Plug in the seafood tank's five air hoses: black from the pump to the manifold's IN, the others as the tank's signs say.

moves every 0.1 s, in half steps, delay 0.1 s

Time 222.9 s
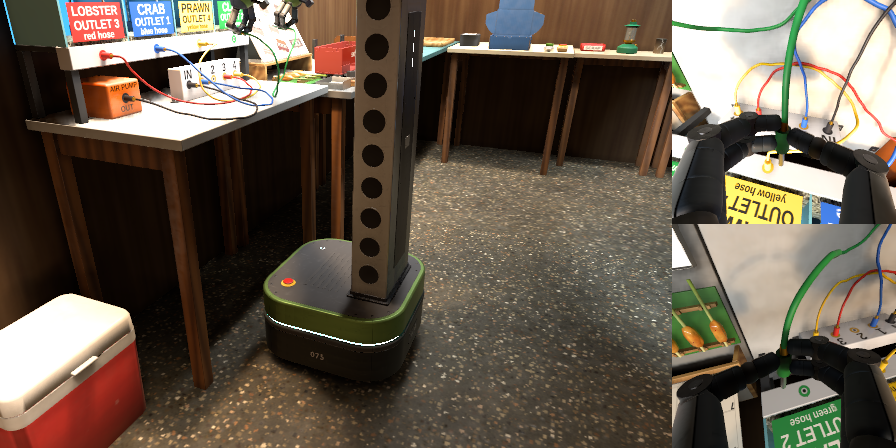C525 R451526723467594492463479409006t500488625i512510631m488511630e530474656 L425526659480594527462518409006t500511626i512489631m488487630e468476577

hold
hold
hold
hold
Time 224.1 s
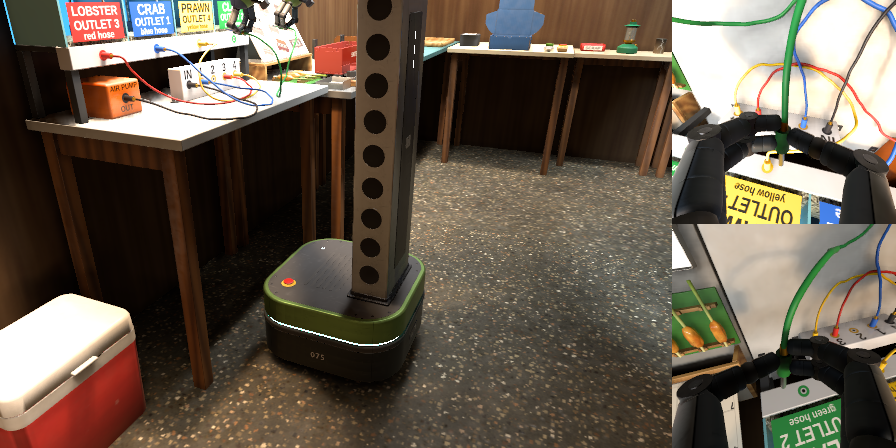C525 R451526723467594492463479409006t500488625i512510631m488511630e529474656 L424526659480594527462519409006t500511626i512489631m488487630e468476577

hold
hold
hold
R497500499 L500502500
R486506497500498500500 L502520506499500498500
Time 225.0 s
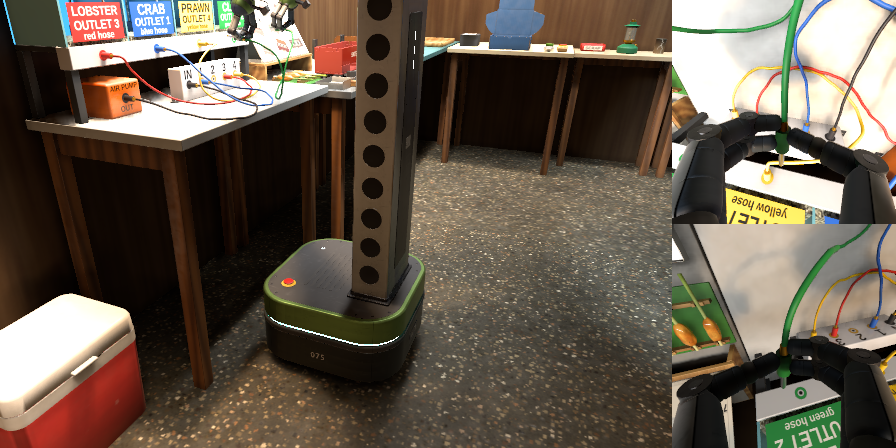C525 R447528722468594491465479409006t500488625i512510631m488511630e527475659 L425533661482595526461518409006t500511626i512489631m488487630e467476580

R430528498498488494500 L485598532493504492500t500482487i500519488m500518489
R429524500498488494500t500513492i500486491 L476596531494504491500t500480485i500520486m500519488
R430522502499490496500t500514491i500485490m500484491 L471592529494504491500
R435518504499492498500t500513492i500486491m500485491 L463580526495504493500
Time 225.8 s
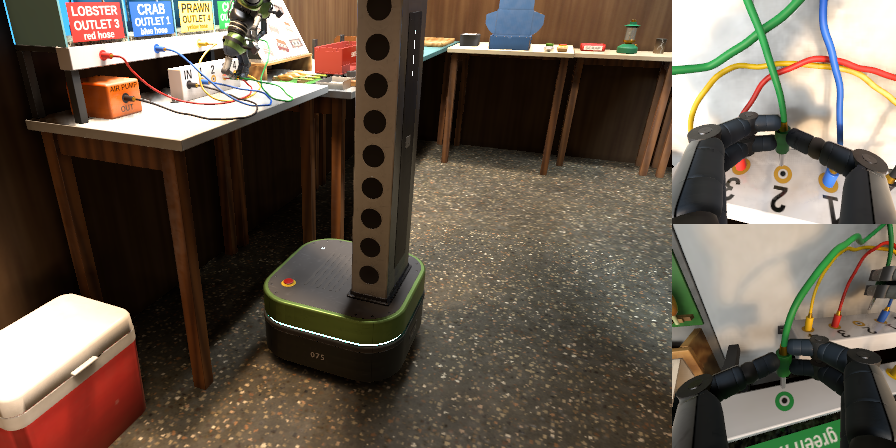C525 R423537724474595486475479406006t500488625i512510630m488511630e509477672 L415563672491598520459514410005t500510625i512489631m488487630e457468604

L492504501500500500500t500482487i500520487
Lt500485490i500517489m500516490
Lt500487492i500515491m500514492
hold
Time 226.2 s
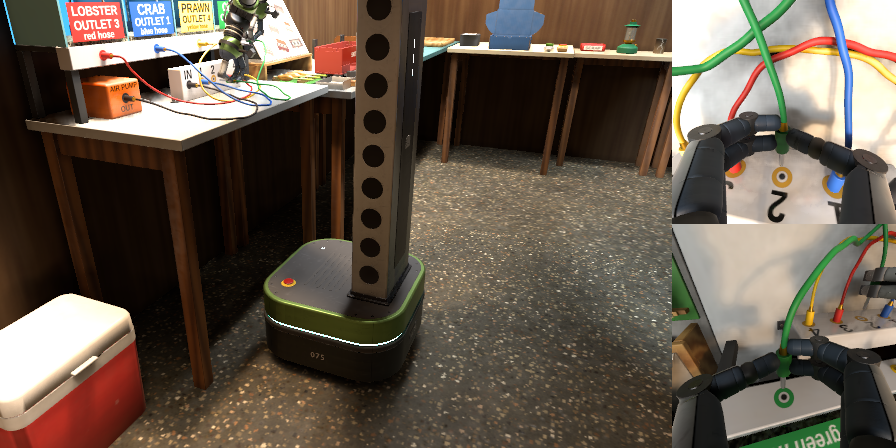C525 R421537725474595486475479406006t500488625i512510630m488511630e507476673 L412565673492598519459514410005t500511625i512489631m488487630e454466608

hold
hold
R501498497
R502498495 L500498496
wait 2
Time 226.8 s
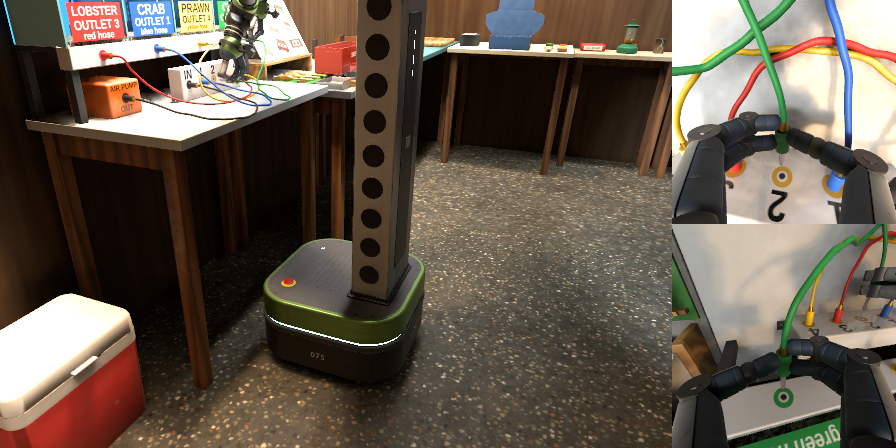C525 R421537724474595486475479406006t500488625i512510630m488511630e507476673 L412565673492598519459514410006t500511626i512489631m488487631e454466608

hold
hold
R484498504503498501500 L484498502
R471498509 L469498508501500502500
R466496511 L463496510
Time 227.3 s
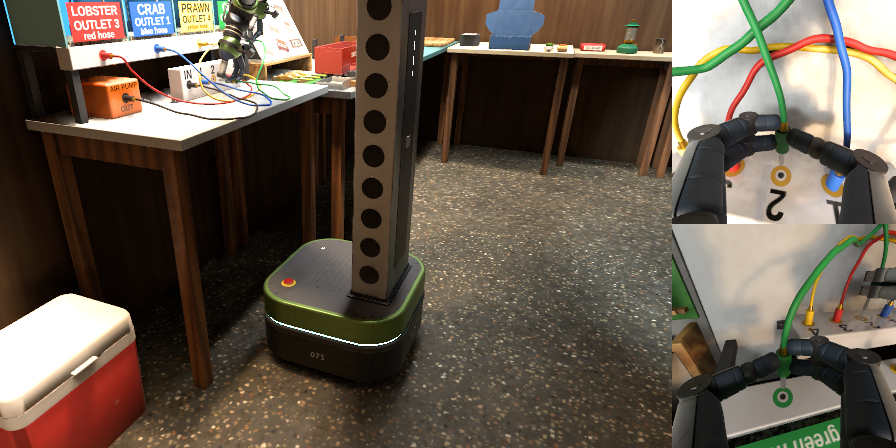C525 R420537725474595486475479405006t500488625i512510630m488511630e506476674 L411565673491598519459514410006t500511626i512489631m488487631e454466608

R472498511501500502500 L470498510
R476498510 L474498506501502504500
R475498508 L475498508503502507500
R471496509 L471496509504500509500
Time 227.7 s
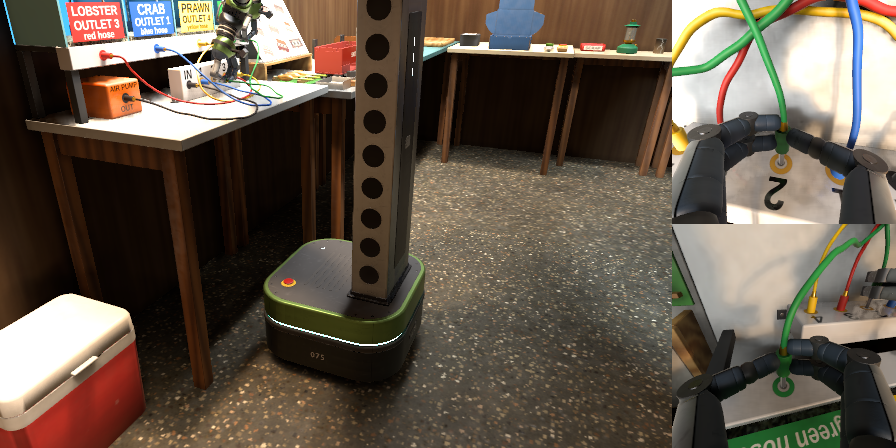C525 R415537727473595486476480405006t500488625i512510630m488511630e502476676 L406565675491598520459514410006t500511626i512489631m488487631e450462613

R468496511 L466496511504500509500
R460496514t500514492i500485491 L457496515t500484489i500518488m500516490
R453498517t500516489i500483489m500483489 L453500517t500482487i500519487m500518488
R451498517t500518487i500481488m500481488 L452498519t500481486i500521486m500520487
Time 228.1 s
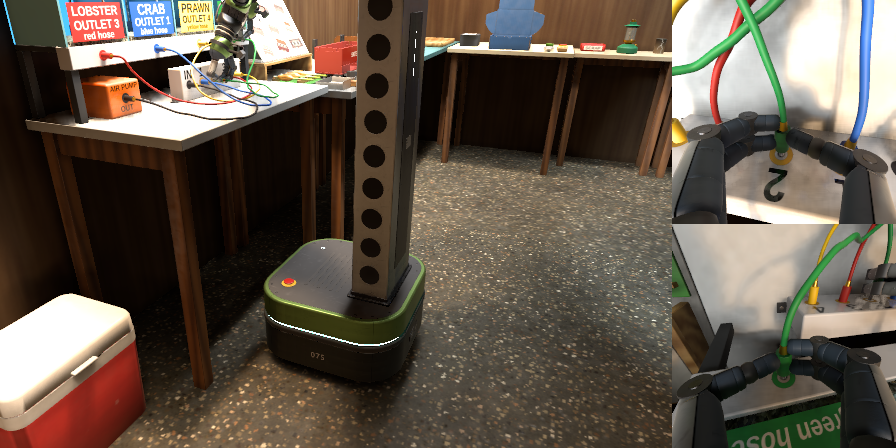C525 R411537728473595486475479405006t500488625i512511630m488511630e497475679 L402565676486597522457514411005t500510625i512489631m488486631e448460616

R445498520t500519486i500480487m500480487 L452496519e446420575
Le460436557
R464498512t500518487 Lt500483489
hold
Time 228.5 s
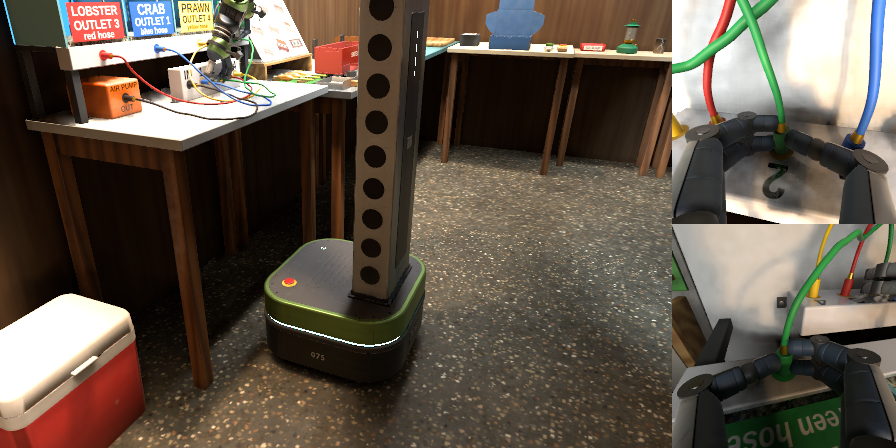C525 R408537729473595486475480405006t500489624i512511630m488511630e492474681 L399565677484596523457514411005t500509623i512488630m488486630e442450626

L471494509
hold
hold
R468498513 L472492511499498496500e501512487
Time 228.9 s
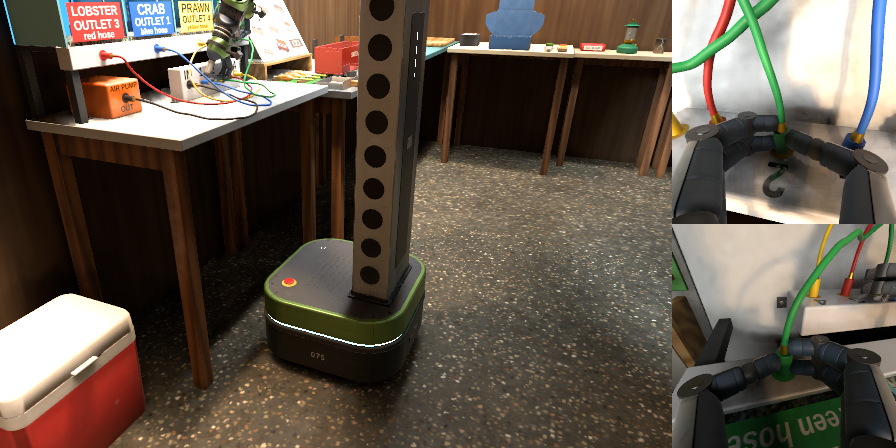C525 R408537729473595486475480405006t500489624i512511630m488512630e492474681 L399565677484596523457514411005t500509623i512488630m488486630e441449628

R471498509501500502500 L475490508e510530470
L475490508499498496500e509524473
R471498509501500502500 Le497504493
Le490490508
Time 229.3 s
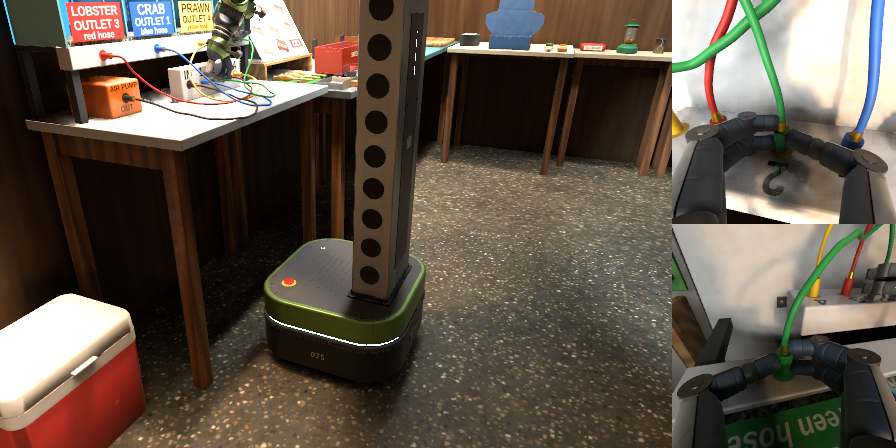C525 R408537729473595487475480405006t500489624i512511630m488512630e493474681 L399565677485596522458514410005t500509624i512488630m488486630e443454623

Le487488511
hold
R471498509 L476494510
R481498506 L481496507
R493498503 L491498504
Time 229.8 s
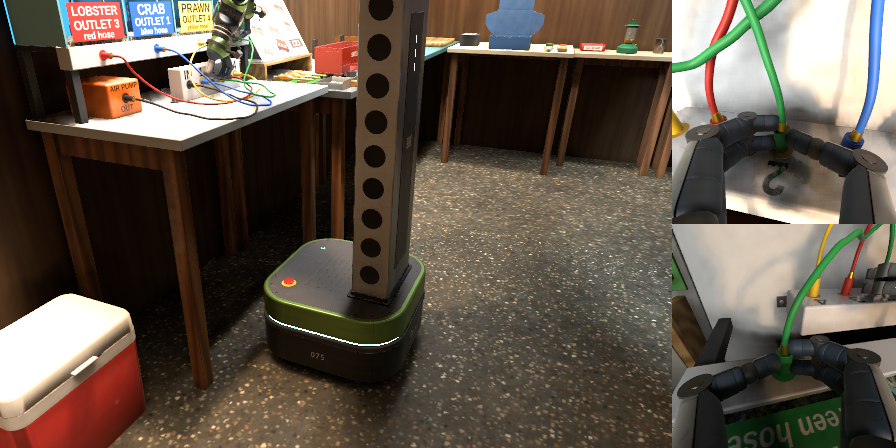C525 R408537729473595487475480405006t500489624i512511630m488511630e493474680 L400565677485596522458514410005t500509624i512488630m488486630e444454622

R502498499 L498498501
R507500497 L503498497
R507500495 L505498496
hold
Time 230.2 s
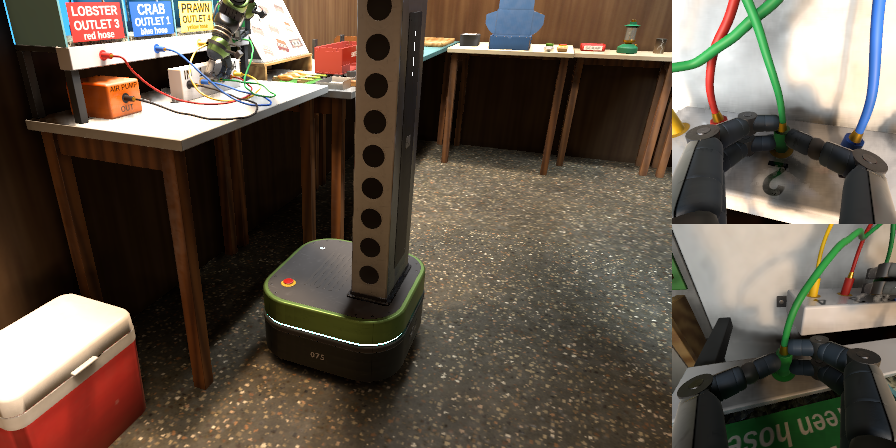C525 R408537729472595487475480405006t500488624i512511630m488511630e495475679 L400565677485596523458514410005t500509624i512489630m488486630e447458618

L503498497497500497500
hold
hold
R501498497 L501498497499498498500
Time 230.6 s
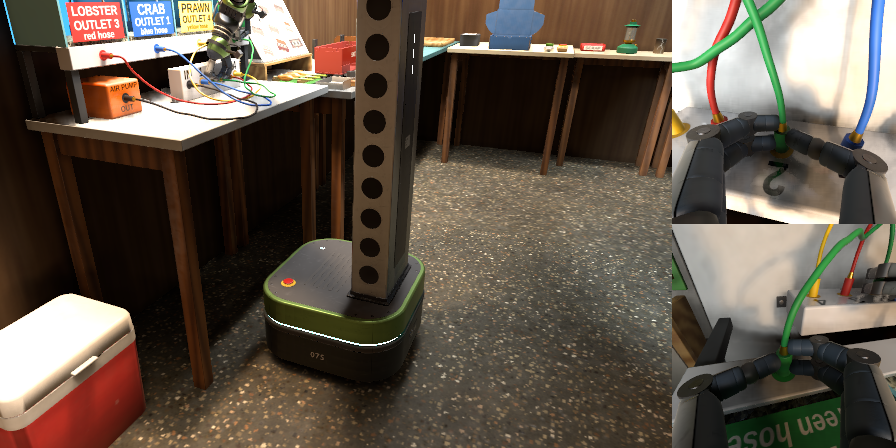C525 R408537729472595487475480405006t500488624i512510630m488511630e496475679 L400565677485596522458514410005t500510624i512489631m488486630e447459617

R499496498501498502500t500513492i500487491m500486491 L499496498t500488493i500515491m500515491
R500494500t500501500i500499497m500498497 L499494498t500500501i500502497m500504497
R504490499t500492505i500508500m500507500 L502490495t500509505i500493500m500496500
R525476497t500491505i500509500m500508500 L515474488t500511505i500492500m500494500
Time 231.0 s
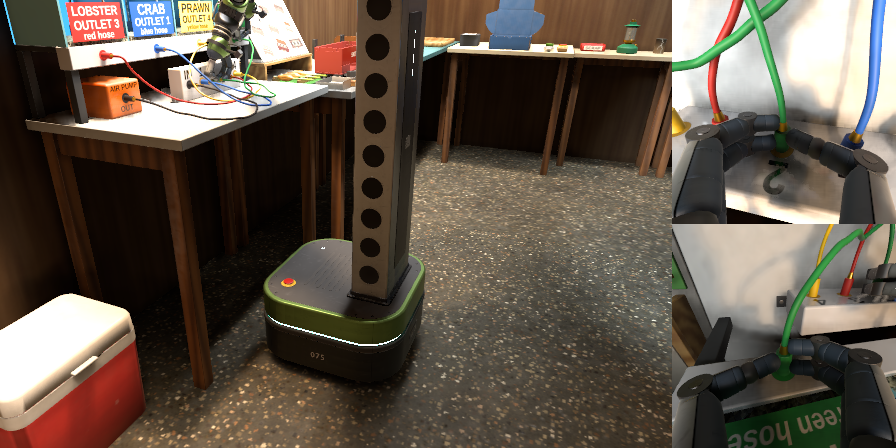C525 R408537729471595487476480405008t500488625i512512631m488512630e496475679 L400565677485596523459515410007t500511625i512488631m488486631e447459616

R550462491t500491504i500508500m500509500 L530456477t500511504i500492499m500494500
R583460482t500496501i500504500m500504500 L552440464t500505502i500496500
R608466474t500499500i500501500m500501500 L570434453t500501500m500499500
R622478467 L584436447
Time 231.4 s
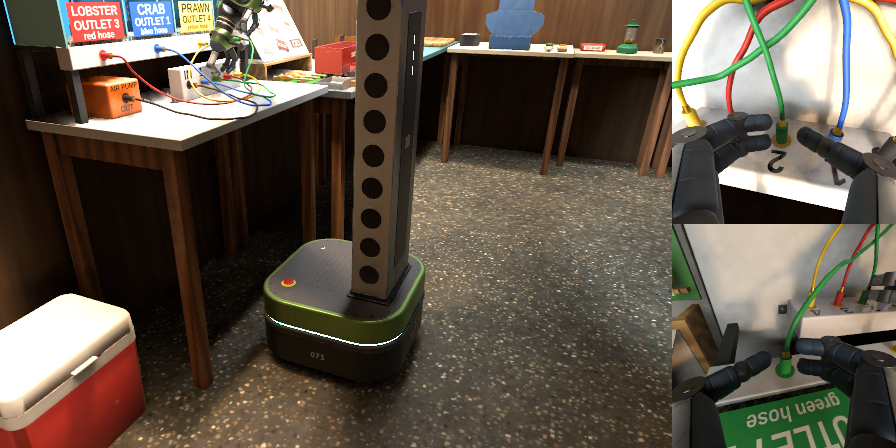C525 R418531728471595487476480405024t500479630i512520630m488520630e503476676 L405557673486596522459514410024t500521630i512480630m488480630e453466606

R626488465 L588438446
R624494466 L589442448
R619496468 L585446449
R605496471 L574454453
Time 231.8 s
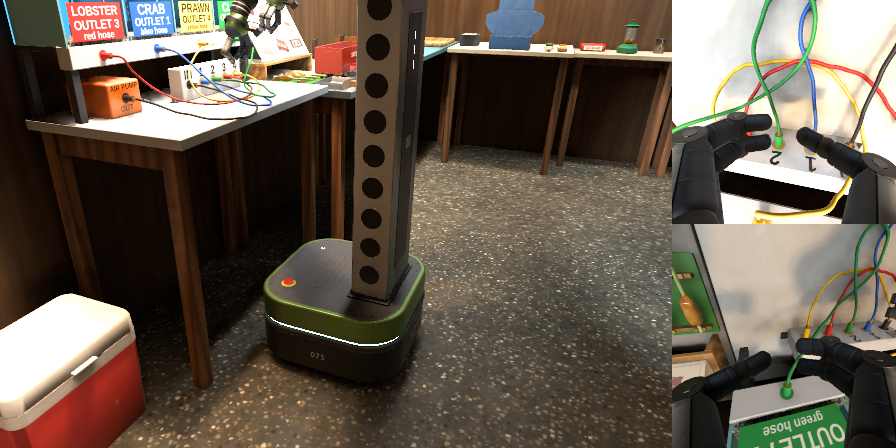C525 R440529722471595487476480405024t500479629i512520630m488519630e521476665 L420546664485596522459514410023t500521629i512480630m488481630e463474590

R585498475 L560464461
R554498483 L538476476
L519488488
R507500497
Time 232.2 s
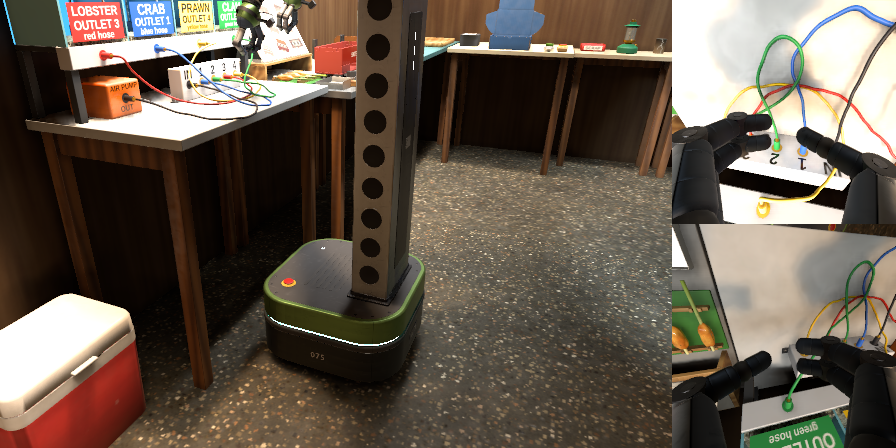C525 R453528718471595487476480405024t500479629i512520630m488519630e532473655 L430540658486596522459514410023t500521629i512480630m488481630e468476580

hold
hold
hold
hold
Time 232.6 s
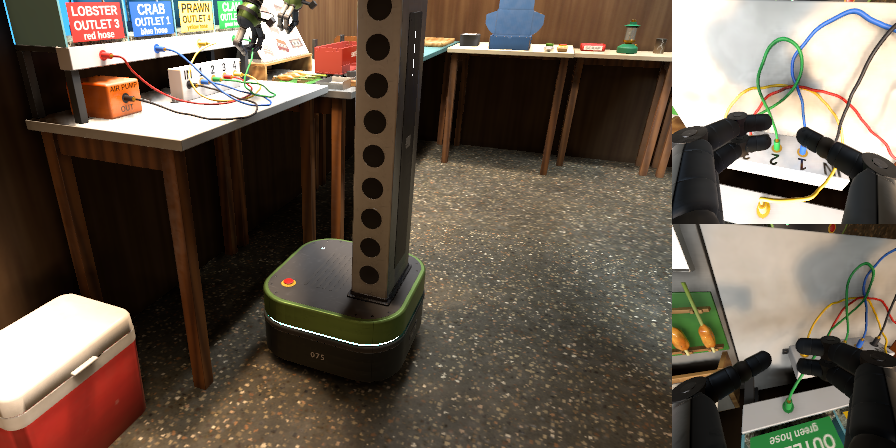C525 R454529718471595487476480405024t500479629i512520630m488519630e532473654 L430540658486597522459514410023t500521629i512480630m488481630e468476579

hold
hold
hold
hold
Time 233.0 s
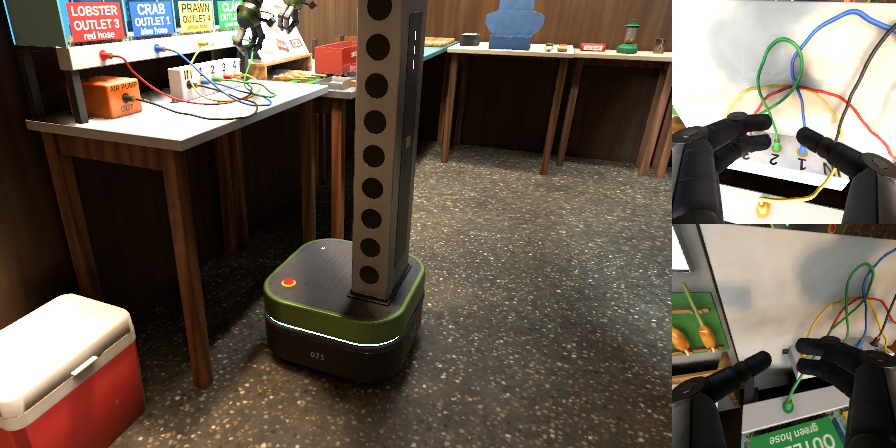C525 R454528718471595487476480405024t500479629i512520630m488519630e532473654 L430540658486597522459514410023t500521629i512480630m488481630e468476579

hold
hold
hold
hold
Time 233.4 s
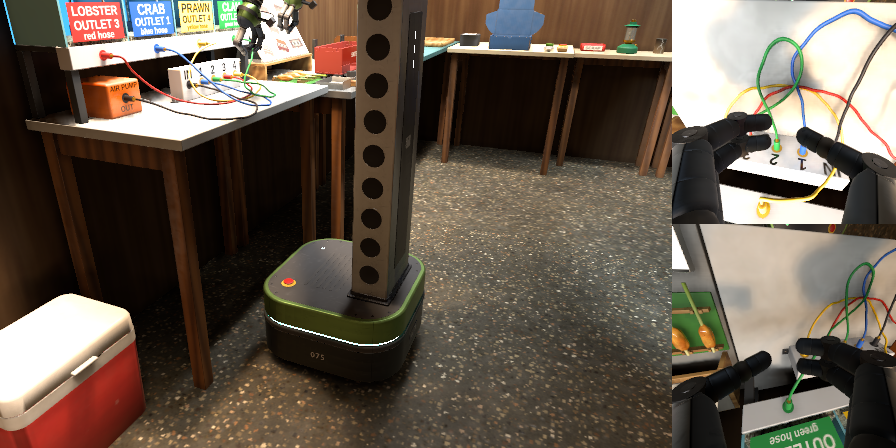C525 R454529718471595487476480405024t500479629i512520630m488519630e532473654 L430540658486597522459514410023t500521629i512480630m488481630e468476579

hold
hold
hold
hold
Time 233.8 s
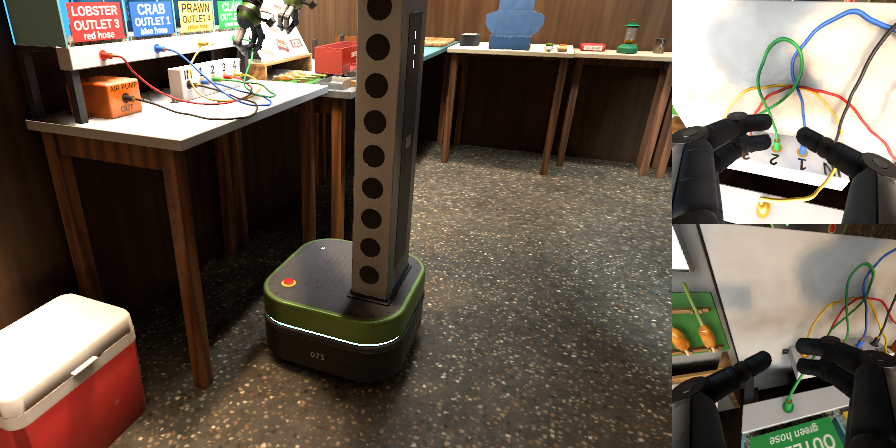C525 R454529718471595487476480405024t500479629i512520630m488519630e532473654 L430540658486597522459514410023t500521629i512480630m488481630e468476579

done
